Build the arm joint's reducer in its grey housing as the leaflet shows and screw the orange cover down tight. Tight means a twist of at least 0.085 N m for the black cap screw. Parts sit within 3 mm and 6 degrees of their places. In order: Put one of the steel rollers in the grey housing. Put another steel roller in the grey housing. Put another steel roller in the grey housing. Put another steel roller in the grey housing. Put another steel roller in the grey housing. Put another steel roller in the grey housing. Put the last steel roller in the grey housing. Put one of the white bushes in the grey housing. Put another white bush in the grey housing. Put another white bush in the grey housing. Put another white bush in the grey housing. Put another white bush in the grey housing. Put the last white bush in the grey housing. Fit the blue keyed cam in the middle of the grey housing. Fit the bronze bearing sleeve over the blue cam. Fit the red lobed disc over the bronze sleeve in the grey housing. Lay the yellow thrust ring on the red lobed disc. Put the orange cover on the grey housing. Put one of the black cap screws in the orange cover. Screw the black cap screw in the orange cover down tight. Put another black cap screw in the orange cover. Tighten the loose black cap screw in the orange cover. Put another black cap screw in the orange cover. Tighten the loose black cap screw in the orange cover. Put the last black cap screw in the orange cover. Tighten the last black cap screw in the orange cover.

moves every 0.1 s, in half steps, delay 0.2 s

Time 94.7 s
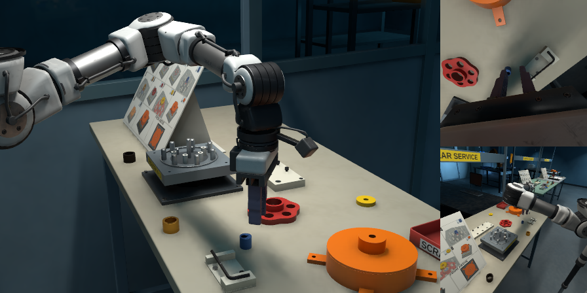C520 R515606451499600500471500404026e465538528

R551518404498520499500e557518414
R551518406498518499500
R549516410501512498500
R542516422501506498500
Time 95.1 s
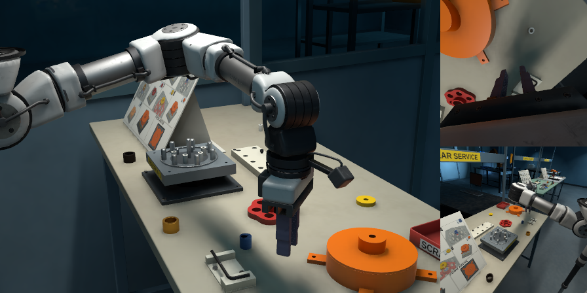C520 R526610431499600500458499409026e479542511

R533516441
R520514464e512508462
hold
R503500497
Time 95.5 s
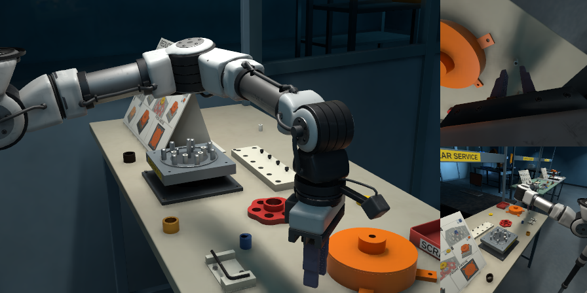C520 R533613416499600500454500411026e487547494

hold
hold
R498518499
R497534497
